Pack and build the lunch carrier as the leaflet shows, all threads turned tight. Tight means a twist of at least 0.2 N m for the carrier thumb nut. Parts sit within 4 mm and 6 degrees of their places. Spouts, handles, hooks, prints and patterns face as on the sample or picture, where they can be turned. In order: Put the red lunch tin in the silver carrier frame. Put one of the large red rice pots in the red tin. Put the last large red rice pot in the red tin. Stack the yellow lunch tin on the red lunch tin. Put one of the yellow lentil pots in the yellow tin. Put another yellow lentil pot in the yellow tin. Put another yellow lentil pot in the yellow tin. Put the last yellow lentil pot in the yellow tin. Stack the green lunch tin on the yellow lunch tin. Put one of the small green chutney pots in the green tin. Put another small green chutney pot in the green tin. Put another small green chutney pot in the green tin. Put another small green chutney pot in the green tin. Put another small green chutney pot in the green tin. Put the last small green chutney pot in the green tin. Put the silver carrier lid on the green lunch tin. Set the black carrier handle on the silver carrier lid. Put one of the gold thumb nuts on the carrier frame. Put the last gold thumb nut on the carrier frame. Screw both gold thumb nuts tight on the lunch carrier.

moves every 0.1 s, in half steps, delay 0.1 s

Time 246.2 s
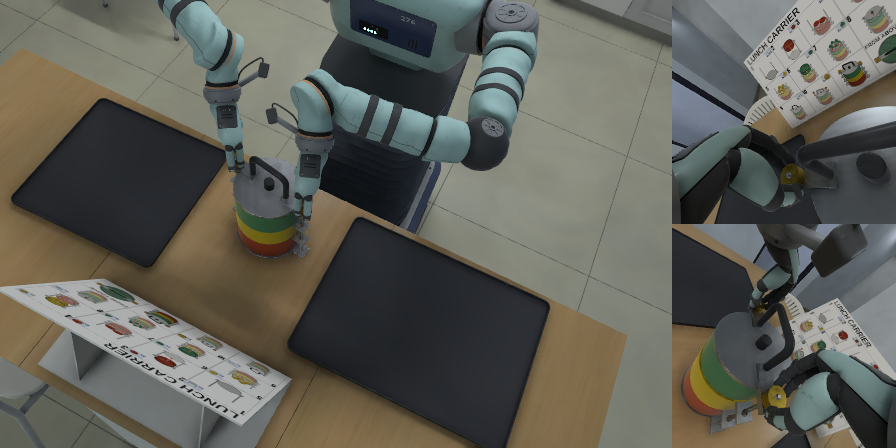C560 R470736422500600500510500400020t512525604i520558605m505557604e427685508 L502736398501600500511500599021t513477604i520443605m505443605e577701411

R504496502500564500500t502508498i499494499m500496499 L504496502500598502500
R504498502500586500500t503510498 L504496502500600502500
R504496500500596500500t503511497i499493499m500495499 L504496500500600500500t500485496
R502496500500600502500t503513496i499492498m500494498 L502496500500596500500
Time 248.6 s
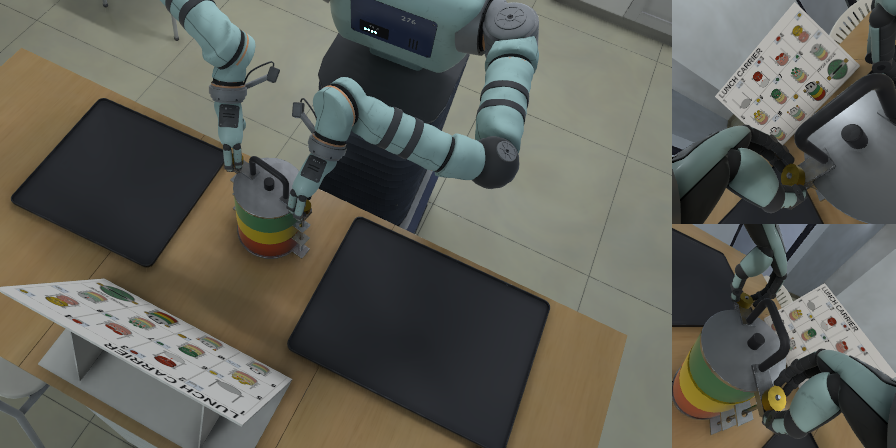C560 R470736422500600500497500400027t511520604i520560606m506559605e427683506 L503736398500600500540500592026t514480605i520441605m505441605e584711409

R500496502500468500500t501504500i500493499m500495500 L500496502500422500500t499495500i500504500m501505500
R500496502498474500500 L500494504500432500500
Rt501504500i500498499m499500500 Lt500495500i500504500m500505500
R504496502500504500500t501499500i499498499m500499499 L504494502500512500500t500498500i500501500m500503499
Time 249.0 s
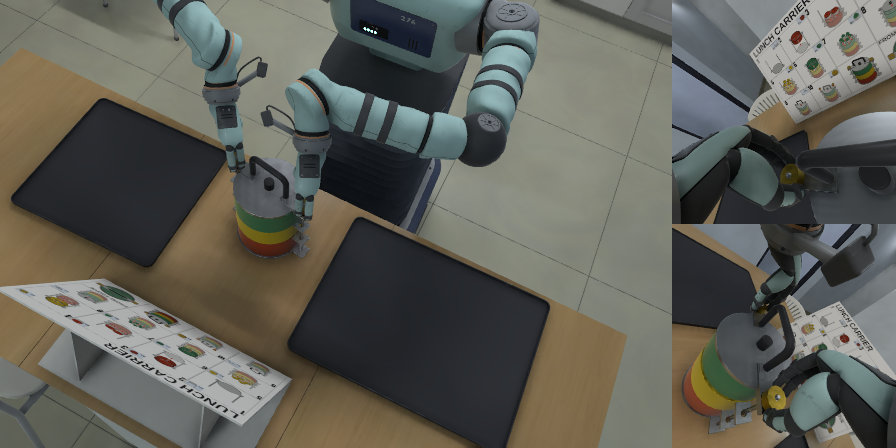C560 R470736422500600499517499401022t512522604i521557606m506557606e426685508 L502736398500600500492500600022t512477605i520444605m506442606e575699412

R506496503502520500500t501505499i499495499m500497499 L506496503500554500500t501492497i499503499m499506497
R506496503500534500500t501511497i499492498m500493498 L506498503500582502500t502486495i499506498m500509496
R504496502500552500500t502516495i499490497m500491497 L504498502500594502500t501484495i499508498m500509496
R504496502500576500500t502515496i499491498 L504496502500598500500i499508498m500509497e549580493
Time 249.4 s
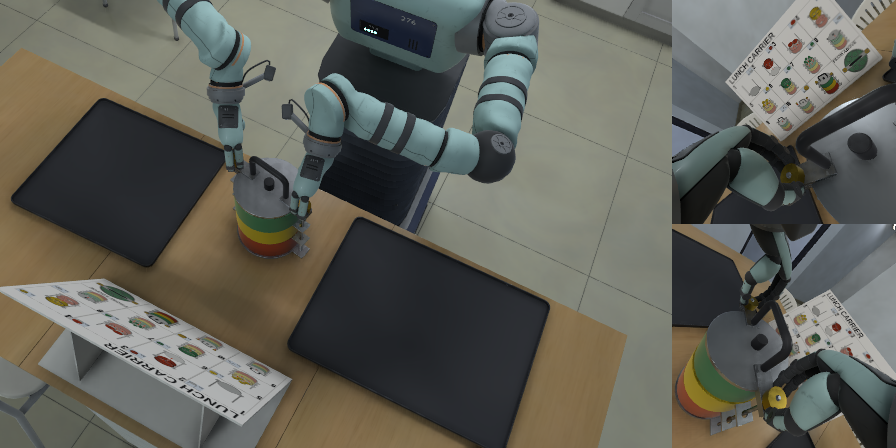C560 R470736422500600500498500400020t512524604i521557605m505556605e427684507 L502736398500600500536500593020t514476604i520444605m505443605e582707409

R504496502500592500500i498491498 L504496502500600500500t499485496
R502496502500598500500 L504496500500600500500
R502496500500598500500t503514496m499492497 L502496500500590502500
R502496500500598502500 L502496500500572502500
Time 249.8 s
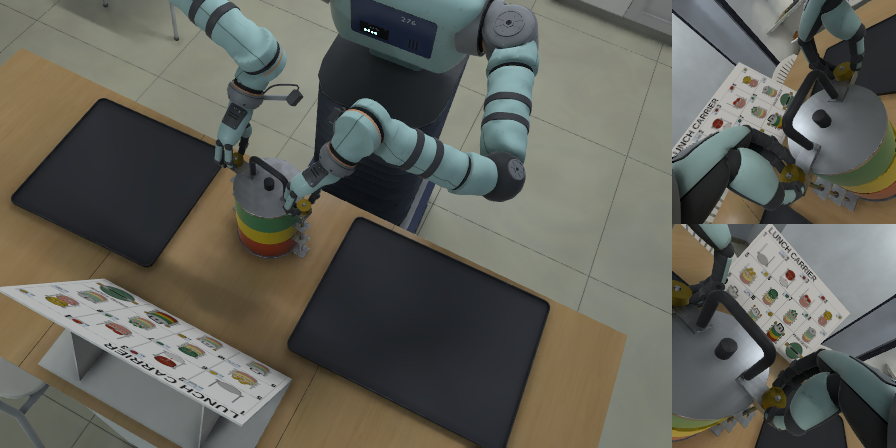C560 R470736422501600500435501424019t512524604i520556605m506556605e433680497 L503736398501600500590499544020t514476604i520444605m505443605e590721409

R502496502502588502500t501508498i499496499m500496499 L502496500500552500500t500492498i499503499m500504499
R502496502502568502500t500501500i501500500m501500500 L502496500498532500500t500499500i500499500m500499500
R502496502500542502500t500499500i500501500m501501500 L502496502498518500500t500501500
Rt500499500i500502500m500502500 Lt499501500i500499500m500498500
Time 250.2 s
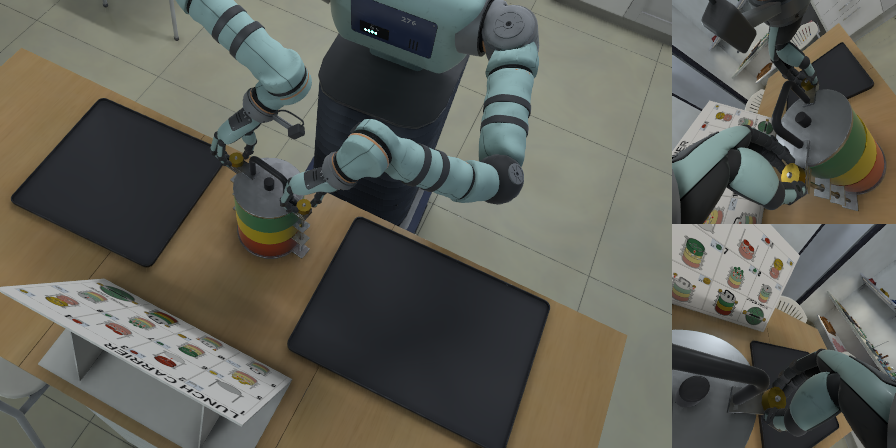C560 R471736422500600500404500473021t512522604i521556605m506556605e444675484 L503736398500600500599500511022t515477605i520443605m505443606e591724409

R502496502500504500500t500498500i500503500m500502500 Lt499502500i500498500m500498500
Ri500502500 L500496502
hold
R500498502500488500500t501499500 L502498502500496500500i500501500
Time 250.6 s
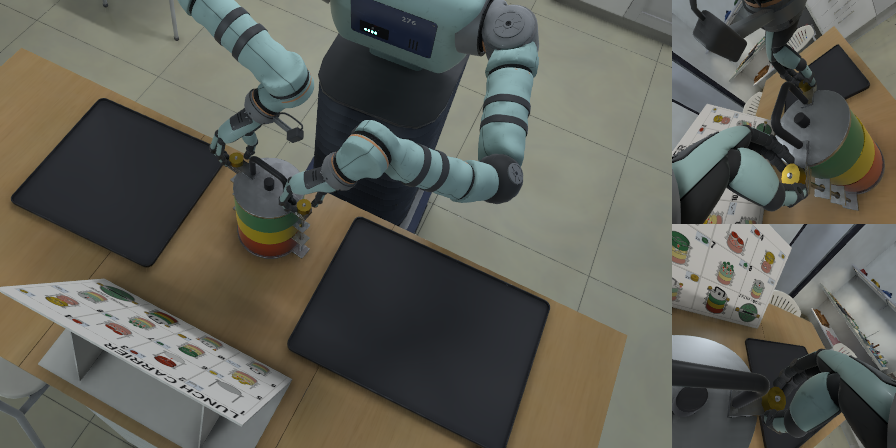C560 R471735422500600500403500478026t511521604i521559606m506559605e445675482 L503735398500600499600500509026t515479605i520441605m505441606e590724409

R500500504500468500500 L502498502500490500500i500501500
R500500504500444500500i499500500 L500498502500476500500t499501500
R500498504500420500500 L500496504500460500500e500498500
R502496504500408500500 L502496504500442500500
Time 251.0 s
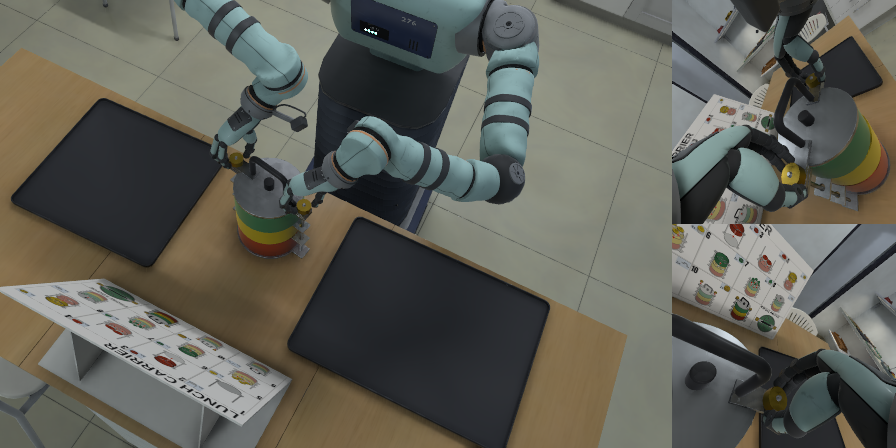C560 R471736422500600500415500448026t512520604i520559606m506559605e441676486 L503736397500600500597500523026t514479605i520442605m505440606e591723409

R500498504500404500500m499500500 L500496504500420500500t499501500i500499500
R500498504500402498500 L500498504500406500500e476464499
R500496502500402498500 L500496502500402500500
R500496502498416498500 L500496502500400500500
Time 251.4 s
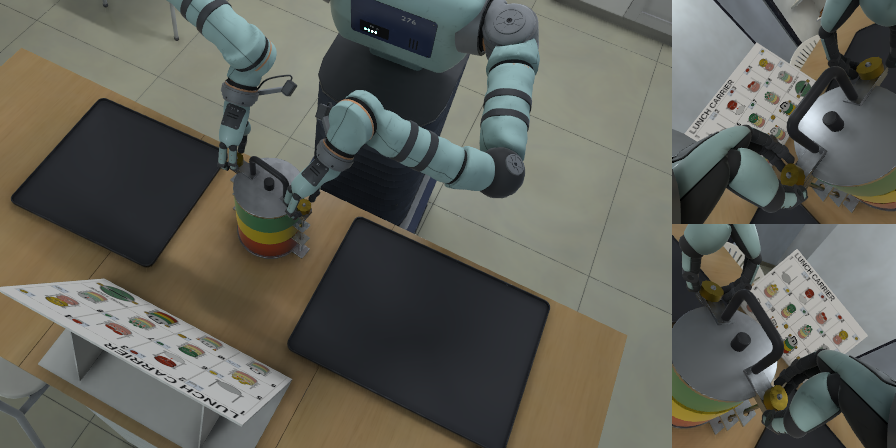C560 R470736423500600501471501404027t512520604i520560606m505559605e431681501 L503736398500600500566500575027t513480605i521441605m505440606e589718408

R500496502498438498500 L502496502500400500500
R502496500498458500500t500505500i500499500 L502496502498412502500t499494500i499505500m500506500
R502496500498474500500 L502494502498432502500
R504496500500492500500 Li500505500m500506500
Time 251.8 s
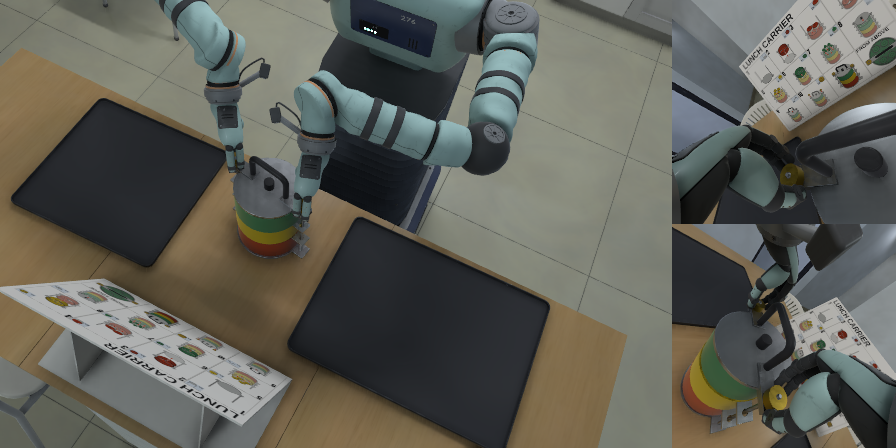C560 R470736423500600499514500401025t512522604i520560606m505559605e427684508 L502736398500600499503501600023t513478605i520443605m505442606e578704410

R504496502500512500500t501501499i500497499m500498499 L504496502500510500500t501496499i500501500m500503499
R504496502500530500500t501507498i500494499m500495499 L504496502502548500500t502490497i499504499m500506497
R504498500500546500500t501513496i499491498m500492498 L504496502502574500500t502484495i499507498m500509496e544578485
R504496500500562500500t502514496i499491498m500492498 L504496502500586500500t501484495m500509496
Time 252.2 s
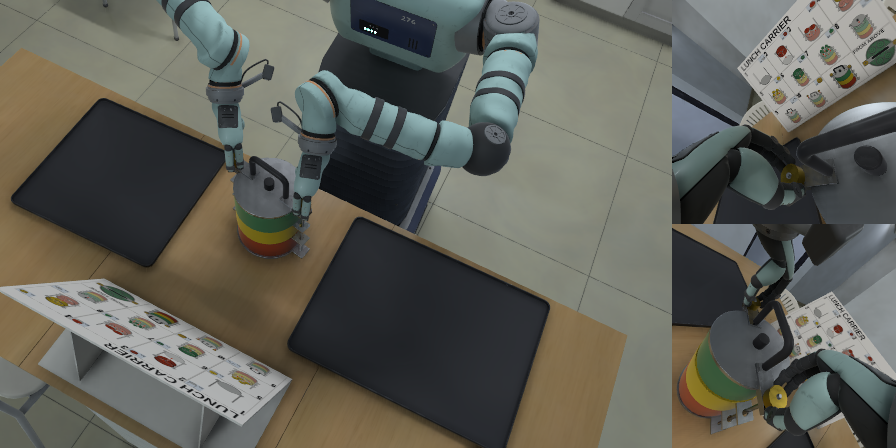C560 R470736423500600500501500400021t512524604i520558605m505558605e427684507 L502736398501600500519500598020t513476605i520444606m505443606e579704410

R504496502500576500500t503515496 L504496500500590502500t501483495i499509497m500511496
R504496502500584500500i499492498 L502496500500590502500
R502496502500588500500 L502496500500590500500
R502496500500590500500m500493497 L502496502498586500500
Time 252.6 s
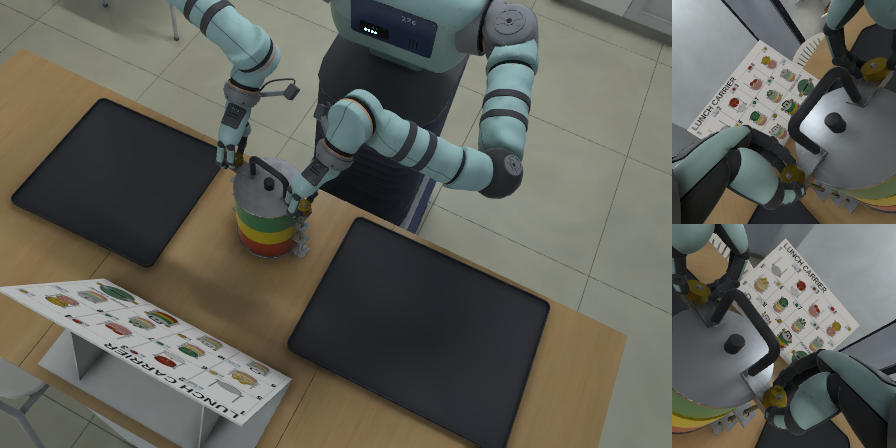C560 R470736423501600500446500416020t512525604i521557605m505557605e431681499 L502736398500600500576500565019t514477605i520445605m506444606e589719409

R502496500500588502500 L502496502498578500500e501530506
R502496500500578502500t501508498i499496499m500497499 L502496500500562500500t500491497i499504499m500505498
R502496500500562502500t500501500i500501500m500501500 L502496502500544500500t499500500i500501500m500501500
R500496502t500499500m500501500 Lt500501500i500499500m500499500
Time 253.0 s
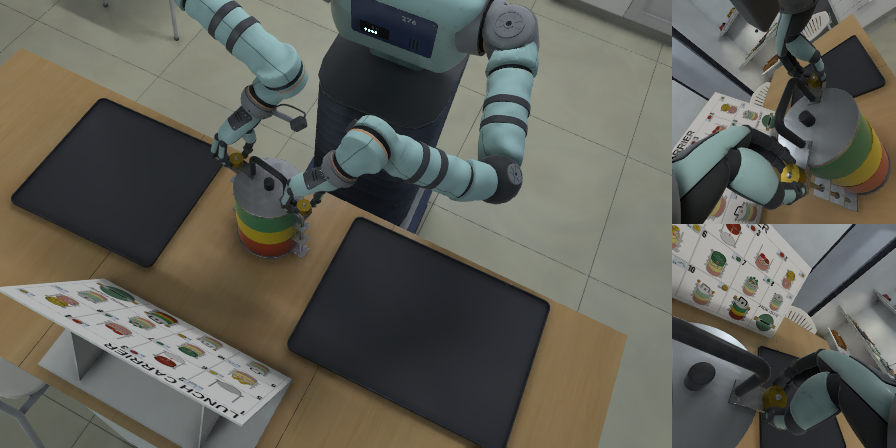C560 R471736422500600500408500462020t511524604i521557605m505556605e441676486 L503736398500600500598500517020t514477605i520445605m506444606e590724409

R500496502500490500500t501499500i500502500m500502500 L502496502500492500500t499502500i500498500m500498500
R500496502500454500500t501499500i500502500m500502500 L502496502500466500500t500502500i500498500m500498500
R500496504500430500500i500502500 L500496504498446500500t500503500i500497500m500497500
R500498504500416500500i500501500 L500496504498432500500t500502500
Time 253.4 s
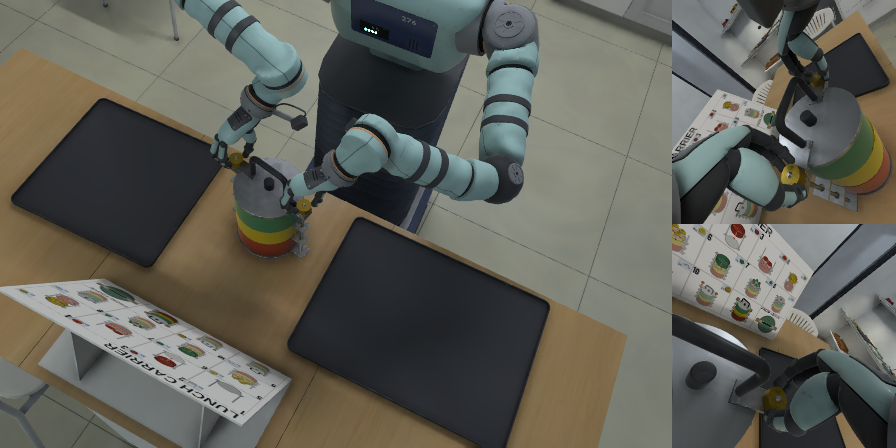C560 R471736422500600500414500448025t512522604i521559605m505559605e441676487 L503736398500600500596500529025t514479605i521442605m506442606e591724409

R500498502500412500500i500499500 L500496502500418500500t500502500e484474498
R500498502500412500500t500499500i500499500 L500496502500412500500t499501500i499500500m500500499
R500498504500412500500 L500498504500410500500t499500500m500501499
R500498504500420498500t501498500 L502498502500408500500
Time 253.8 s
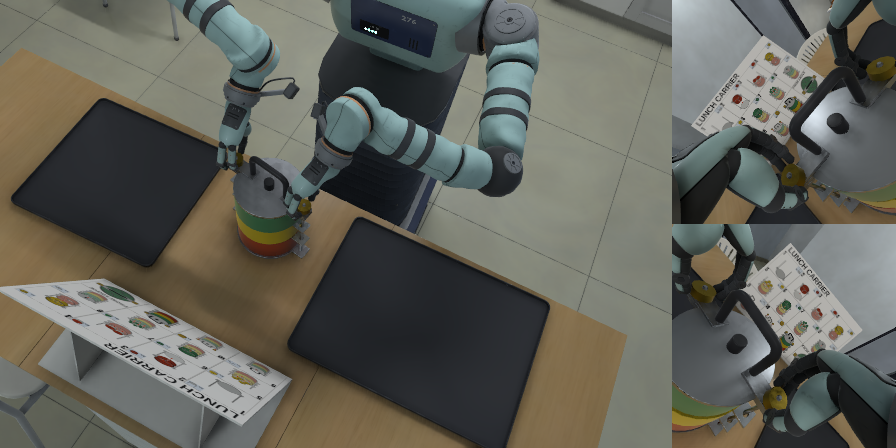C560 R471736422499600500464500407025t512522604i521559605m505559605e431680499 L502736398501600500561500579028t514481605i520441605m506440606e588717409

R500496502500432498500 L502496500500408502500
R500496500498448498500t501505500i499499500 L502494502500420502500t500493500i500505500m500505500
R502496500498462498500t501505499i499497499m500498499 L502494502498438500500
Rt501510498i499494499m500496499 Li500505500m500505500
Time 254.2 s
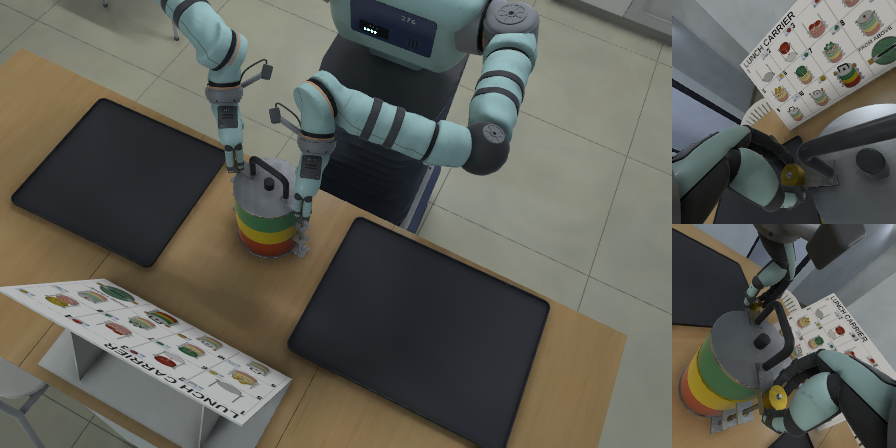C560 R470736422500600500511500401025t513522604i520560605m505560605e427684507 L502736398500600500502500600024t513479605i520443605m506442605e578704411

R504496502500508500500t501512496i499493498m500494498 L504496502500512502500t500496499i500501500m500502499
R504496500500530500500t501509498i499494499m500496499 L504496502502548502500t501490497i499504499m499505498e530560487
R504496500500546500500i499494499m500496499 L504496502502574500500t502484494i499507497m499508496
R504496502500562500500 L504498502500586500500i499508497
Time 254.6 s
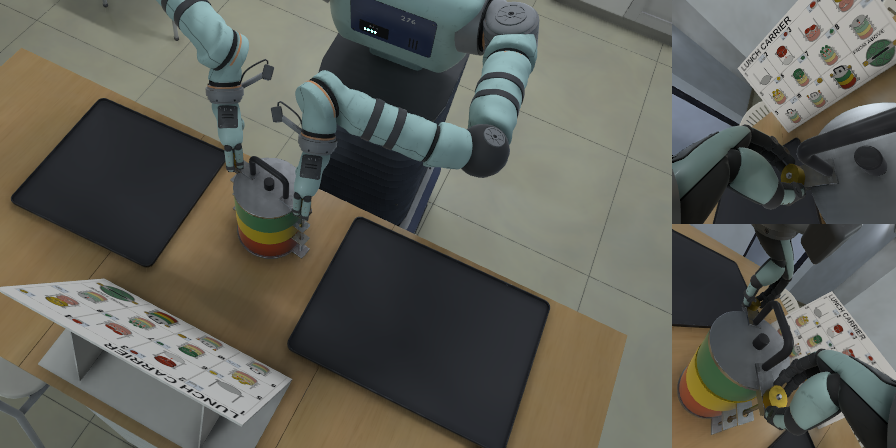C560 R470736423500600500501500400020t512525604i520558605m505557604e427685507 L502736398500600500519500598021t513476605i520443606m505443606e578705410

R502496502500576500500t502511497i499494499m500496499 L504496500500590500500t501483494i499510497m500510496
R502496500500584502500t501509497 L504496500500590500500t500484495m500509497
R502498500502588502500m500497499 L502496500500590502500
R502496500500588500500t501511497m500497499 L502496500500586502500
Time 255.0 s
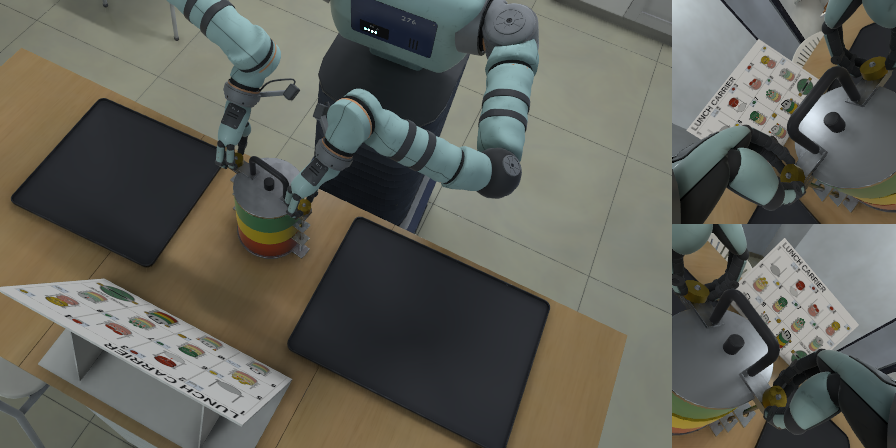C560 R470736422500600500445500416020t513524604i520558605m505557604e431681499 L503736398501600500576499565019t514476604i520444605m505444605e588719409

R502496502500586500500t501510498i499495499 L502496500500576500500
R502496502500578502500t501505499i500498500m500499500 L502496500500562500500t500491498i499504499m500504499e493520505
R500496502502560502500t501500500i500501500m500499500 L502496500500544500500t499500500i500501500m500499500
Rt500499500m500501500 Lt500501500i500499500
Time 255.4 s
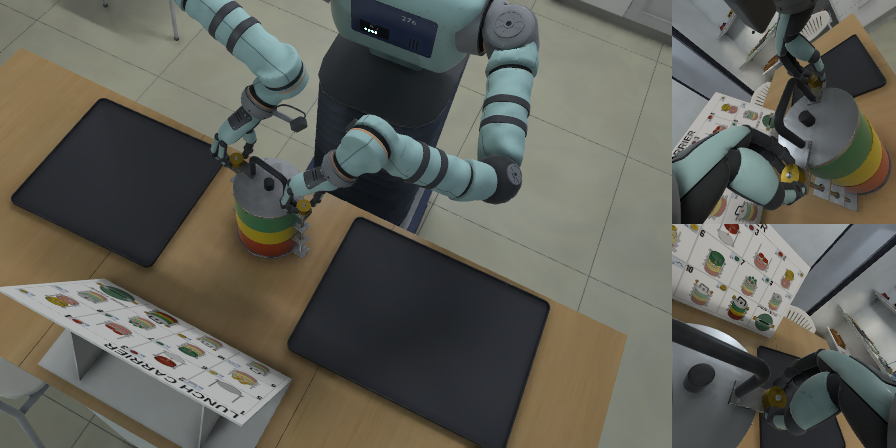C560 R471736422500600499407500463021t512524604i520558606m505557605e441676486 L503736397500600500598500518020t515477605i520444605m505444605e590725410

R500498502500488500500t500499500i500502500m500502500 L500496502500492500500t499502500i500499500m500498500
R502498502500454500500 L500496504500468500500t499502500i500498500m500498500
R500496502500428500500m500501500 L502496504500448500500
R500498504500416500500m500499500 L502496504500430500500m500500499
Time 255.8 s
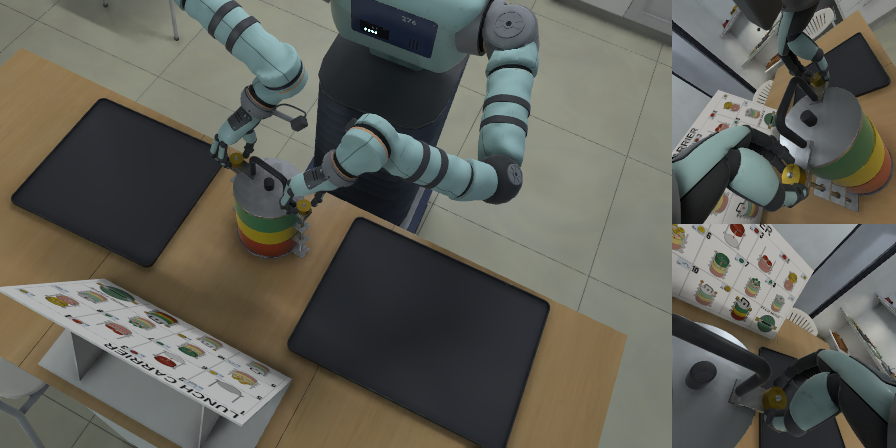C560 R471736422500600500414500448024t512522604i520559605m505559605e441676486 L503736397500600500596500529025t515479605i520442605m505441605e590725409

R500498504500412500500 L500496504500418500500t499501500m500501500e482472498
R500498504500412498500 L500498504500412500500
R500496502498412498500i500499500 L500498504500410500500m500500501
R500496502498418500500 L500496502500410500500
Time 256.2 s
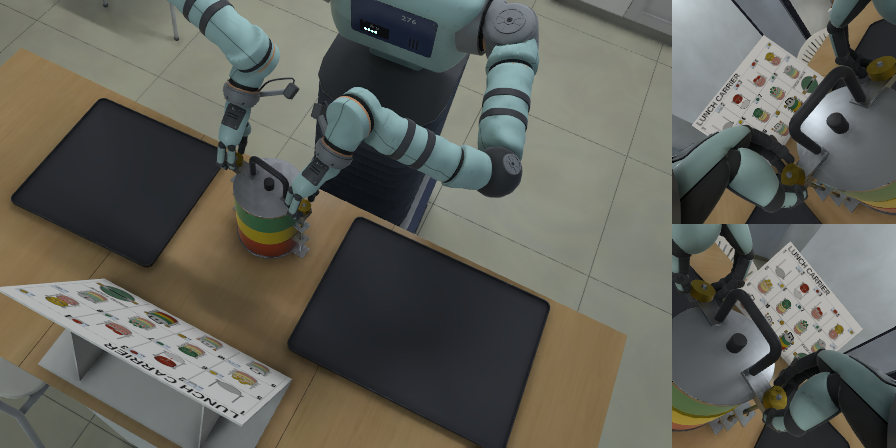C560 R470736423500600501464501407024t512522604i520560606m505558605e431681499 L503736398500600500561500580026t514480605i520441606m505441605e588718409

R500496502498432500500 L500494502500410500500
R502496502500448498500t500502500m500501500 L502494502500420502500t499494500i500506500m500506500
R502496502500462498500t501504499i499497499m500499500 L502494500500436502500m500503500
R504496500t501510498i499494499m500496499 Lt499497500i500504500m500501500
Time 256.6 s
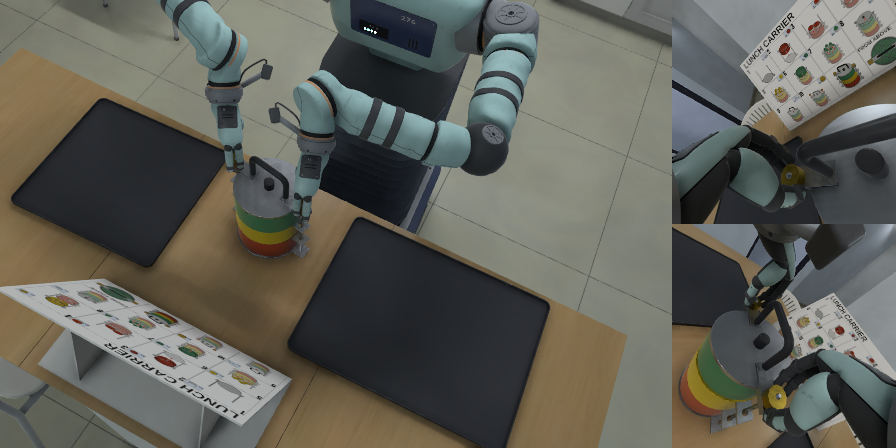C560 R470736423500600500511500401024t512523604i521559606m505558605e427685507 L502736398500600500503500600023t513478605i520443606m505443606e578704411

R504498500500506500500t501510497i499493498 L504496502500512500500t501494498i499502499m500503498
R506496503500530500500m500496499 L506498503500548500500t502488496i499504498m500507497e528558487
R506496503500546500500t501510498m500496499 L506498503500574502500
R504496500500560500500t502510498i499493499m500495499 L504496502500586502500t501489497i499506498m500508497
